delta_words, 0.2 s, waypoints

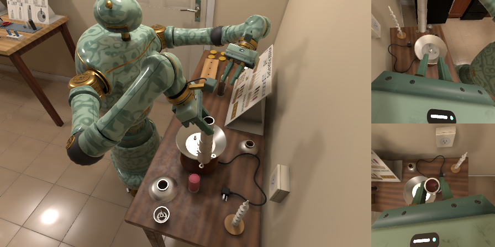R 67 434 384, 58 82 -4, -7 0 -100, 32. L 155 446 614, -47 64 -60, -78 1 62, 24. Base. Camera 792, 0 74 67, 100 0 0

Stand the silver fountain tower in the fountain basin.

R left 1 away 58 cw 1 close 11 L right 0 B500500500
